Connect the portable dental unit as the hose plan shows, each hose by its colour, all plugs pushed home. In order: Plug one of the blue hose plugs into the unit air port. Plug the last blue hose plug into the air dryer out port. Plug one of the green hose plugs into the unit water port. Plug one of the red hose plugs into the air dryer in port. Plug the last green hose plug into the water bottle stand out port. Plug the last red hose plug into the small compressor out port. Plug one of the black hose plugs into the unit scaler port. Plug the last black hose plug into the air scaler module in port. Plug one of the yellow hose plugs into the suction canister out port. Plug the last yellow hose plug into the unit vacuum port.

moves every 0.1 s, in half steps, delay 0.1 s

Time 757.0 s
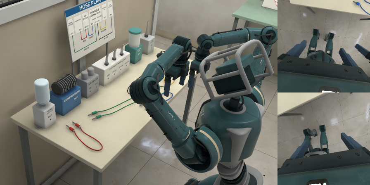C535 R599724600500600500562500578110e672662615 L565706555500600500562500578110e529665490

hold
R500494500 L500496500
R500482500e500482500 L500482500e500482500
R500466500e500464500 L500466500e500464500
R500454500e500456500 L500454500e500456500
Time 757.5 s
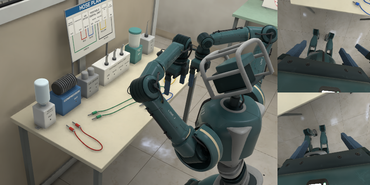C535 R599721600501600500562500578110e672661615 L565703555500600500562500578110e529663490

R500450500e501458499 L500450500e503456500
R500454500e501458499 L500452500e503458500
R500458500e500460500 L500458500e500460500
R500460500e500460500 L500460500e499460501
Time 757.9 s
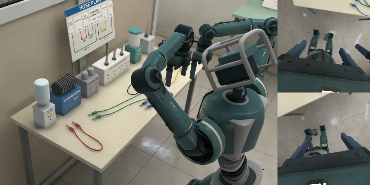C535 R599710600501600500562500578110e672652615 L565693555500600500562500578110e529653490

R500464500e500460500 L500464500e499462501
R500474500e499462501 L500472500e497462500
R500488500e498478504 Le497478500
hold
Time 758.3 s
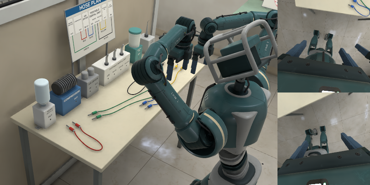C535 R599703600500600500562500578110e672643615 L565686555500600500562500578110e529645490

hold
hold
hold
L493504493
L484514482500502500500
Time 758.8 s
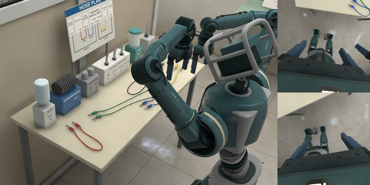C535 R599703600500600500562500578110e672642615 L565686555500600500562500578110e529644490

L469524469
L456534454500504500500
L444544440501506501500e464536430
L438548435501506501500e466542420
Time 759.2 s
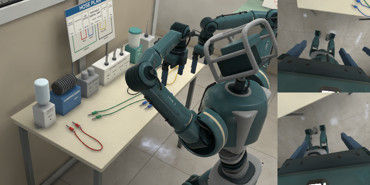C535 R599703600500600500562500578110e672642615 L559691548500600500564500577110e523649483

L436550432501504501500e467552416
L436552432499504501500e473558416
L437552433499506501500e480562418
L437550433501506501500e489566416
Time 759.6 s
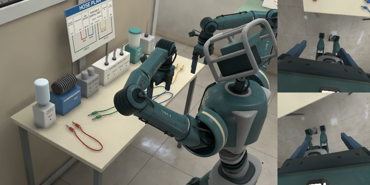C535 R599703600500600500562500578110e672642615 L545702533499600501567500575110e516660464

L437550433501506501500e497568416
L436550432e506570417
L436550432499504501500e514568420
L436550432500506503500
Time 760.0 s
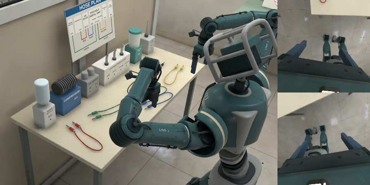C535 R599703600500600500562500578110e672642615 L531713518498600503570499572110e515676445

L436552432500506503500
L437552433501506501500
L437550433500506500500
L437548433499506501500
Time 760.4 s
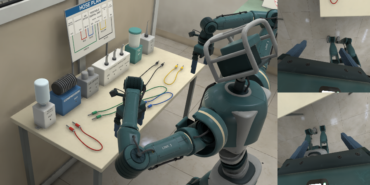C535 R599703600500600500562500578110e672642615 L516725503498600504573499568110e522691429

L441544440500504503500
L449538449500504503500
L465526464
L478516479
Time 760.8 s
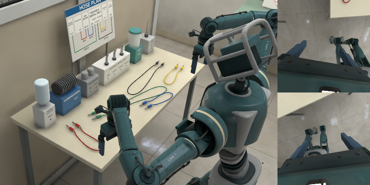C535 R599703600500600500562500578110e672642615 L504735490497600504576500565110e530700419

L489508491
hold
hold
L500498500
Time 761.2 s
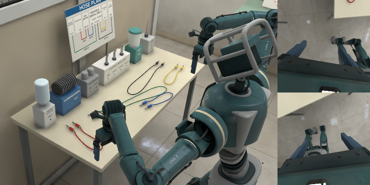C535 R599703600501600500562500578110e672642615 L501737487497600503576500565110e532702418

hold
R501500504
R504500513501502501500
R509498525504506504500
R512498537504510507500e530510497
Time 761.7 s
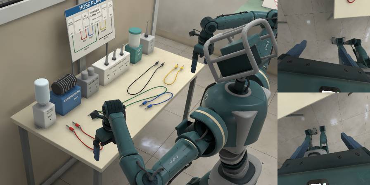C535 R600703602500600501563500577110e673643616 L501737487497600503576500565110e532702418

R517498549504512507500e537514496
R524498559507512507500e544524501
R531502567505514509500e549532504
R536508570505516509500e555538504
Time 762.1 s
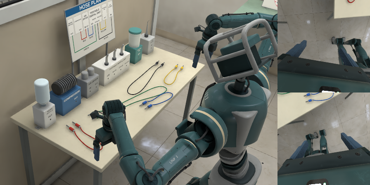C535 R604703613494600505570501571110e681647616 L501737487497600503576500565110e532702418

R540514574507516510500e556546506
R543522574505514509500e556554509
R545532570504512507500e550560511
R542540564501510507500e543566512
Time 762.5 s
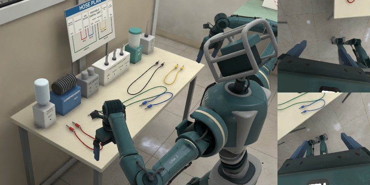C535 R613707629487599508577505563110e693657617 L501737487497600503576500565110e532702418

R537550559501508507500e537572515
R526558549501504504500e527574518
R518564541e516576523
R508566533500498500500e509574525
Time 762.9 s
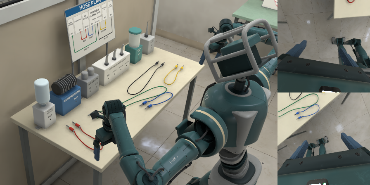C535 R619719641482598509580509560110e701673621 L501737487497600503576500565110e532702418

R497566524500494500500e497570527
R488564516501490499500e489570529
R480560510504488499500e480564529
R473554506504486499500e476552527
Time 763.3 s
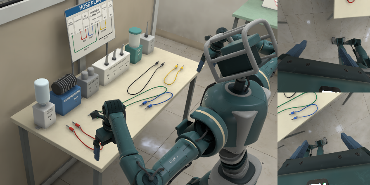C535 R618733646482598508576509564110e701689627 L501737487497600503576500565110e532702418

R469548501504484496500e470546527
R469540498506486495500e469540525
R470534497507486496500e472532523
R473526497506486497500e475522517 Le501498499
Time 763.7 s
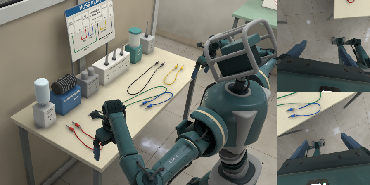C535 R611743646484598510568504573110e695700633 L501737487497600503576500565110e532702418

R478520496504488499500e478516514
R483514496504492499500e484510512
R487510498504494499500e488506508
hold
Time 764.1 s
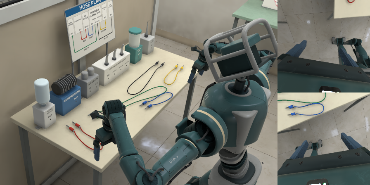C535 R607747646484598512562500578110e690704636 L501737487497600503576500565110e532702418

R499500499
hold
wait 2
B504498501
B514493504
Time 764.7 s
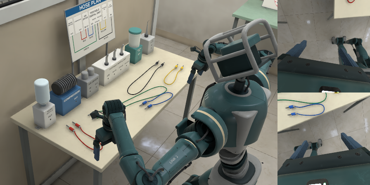C535 R606747645484598512562500579110e689704637 L501737487497600503576500565110e532702418

B525487507
B536482509
B544478511
R498502501 B551475513
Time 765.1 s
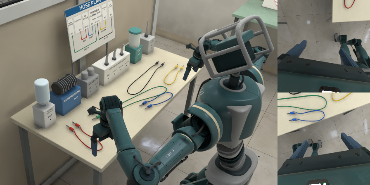C535 R599747655484598512560500580110e682704647 L497737494496600503575500567110e529702426

B554473514
B555473515
B554474514
B551475513
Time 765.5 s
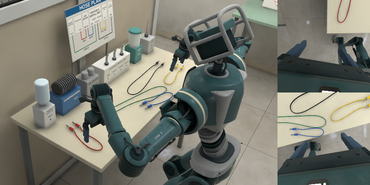C535 R582747678483598511557500582110e665704673 L486737513496600503572501570110e522702446

B546477512
B538481510
B527486508
B517492505
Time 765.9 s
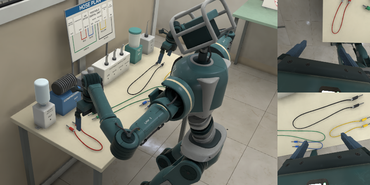C535 R565748697483598510554500584110e649704695 L476737528496600503569501572110e514702462

hold
hold
hold
hold
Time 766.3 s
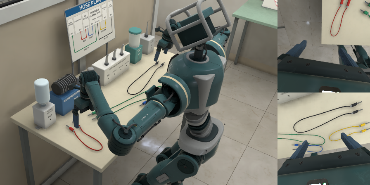C535 R562747700483598511553500585110e645704700 L474737531496600503568500573110e512702466

hold
hold
hold
R498502494500496500460
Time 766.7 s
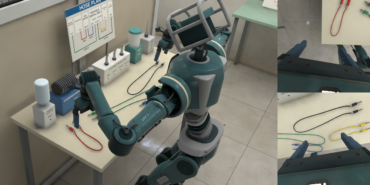C535 R562747700483598511553500585110e646704700 L474737531496600503568500573110e513702466

R492506486501490502460
R487512475501482502460
R481516464501476502460
R477518455501470502460
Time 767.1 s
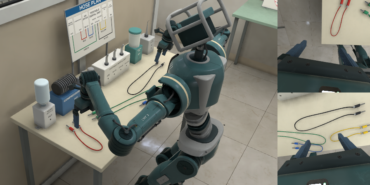C535 R560748697481598510546500589087e645705700 L474737531496600503568500573110e513702466

R472522448501466504460
R470522448501464504461
R469522451501464504500
R468522452501464504500
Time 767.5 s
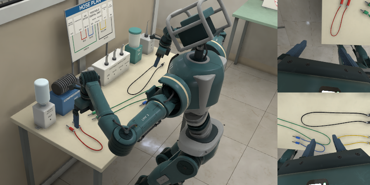C535 R555753686477597505523500597051e640709701 L474737531496600503568500573110e513702466

R466522450501464504500
R465522449500464503500
R468524449500464503500
R470524448499464506500
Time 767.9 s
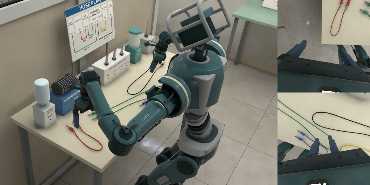C535 R547758675474596499495500600030e631715703 L474737531496600503568500573110e513702466

R472522444499462506500
R475522442498464504500
R478522442498464504500
R481522440498464504500
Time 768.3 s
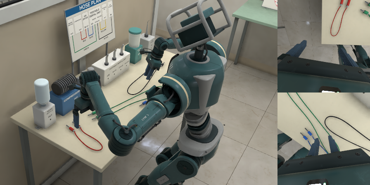C535 R541763663472596490467500594030e622722703 L474737531496600503568500573110e513702466

R485522439498464504500e461520494
R485524439498464504500
R484524445498466504500
R488528452498470501500
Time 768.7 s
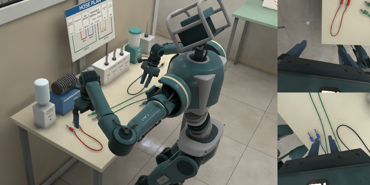C535 R538768649474595481442500581030e614727701 L474737531496600503568500573110e513702466

R490530465498476501500
R494526477498484501500
R497520490498490501500
hold
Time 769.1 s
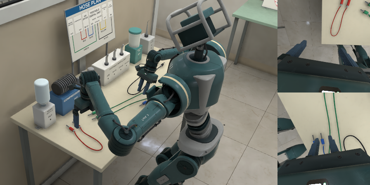C535 R535775641477594475427500569030e608733699 L474737531496600503568500573110e513702466

R500504500
hold
R500500500
R500500500
R503508500
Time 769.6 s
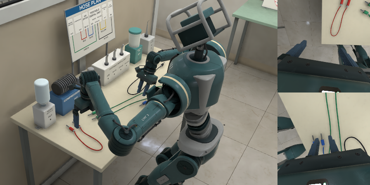C535 R535776641477594475426500568030e608733699 L474737531496600503568500573110e513702466

R508518501
R517534503
R522546504
R522550504501500502500
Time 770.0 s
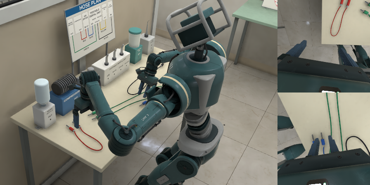C535 R538781641477594474426500568030e613734698 L474737531496600503568500573110e513702466

R520546503
R511538502
R506530501
R503520500
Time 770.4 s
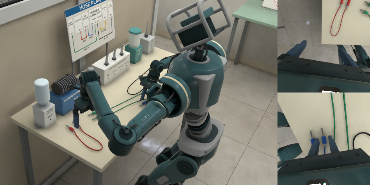C535 R541790642476594475426500568030e616736698 L474737531496600503568500573110e513702466

R500510500
R500504500
R500502500
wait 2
R500502500500500500469
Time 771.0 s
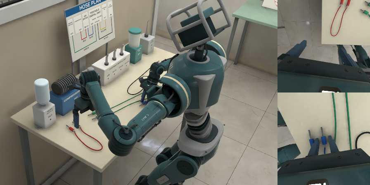C535 R541793642476594475426500568030e617737697 L474737531496600503568500573110e513702466

R500500500
hold
hold
hold
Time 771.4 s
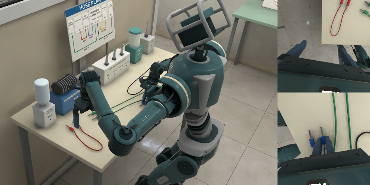C535 R541793642476594475426500568014e617737697 L474737531496600503568500573110e513702466

hold
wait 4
R500494500
R500486500
R495474504500504500500
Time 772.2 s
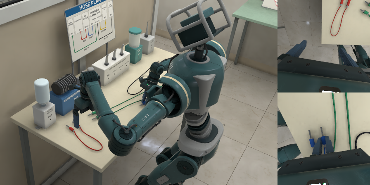C535 R541792642476594475426500568013e617737697 L474737531496600503568500573110e513702466

R490462507500510500500
R484460512500518500500
R477462516499526498500
R472466520499530498500
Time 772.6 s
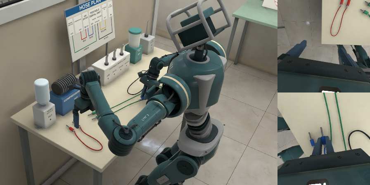C535 R539784644474594477434500575013e616735698 L474737531496600503568500573110e513702466

R470472524500532500500
R469476525501534502500
R467478526501536502500
R467482526500536500500
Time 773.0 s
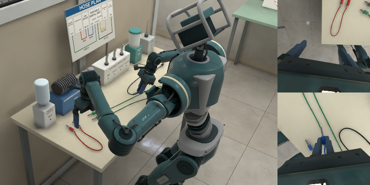C535 R532778649469594485455500589013e612734698 L474737531496600503568500573110e513702466

R466486527500534500500
R466492527500534500500
R465498530500536500500e476500498
R465500530498536501500
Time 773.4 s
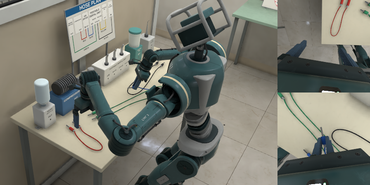C535 R523775656466594495484500599013e606735697 L474737531496600503568500573110e513702466

R465500530501534502500
R467504529501534502500
R465506530500536500500
R465508530500536500500
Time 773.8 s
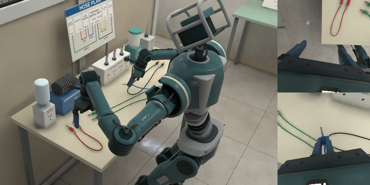C535 R516776662465594503508500600013e602736696 L474737531496600503568500573110e513702466

R465508530500536500500
R465510530500534500500
R460516534501534502500
R456520535501532502500
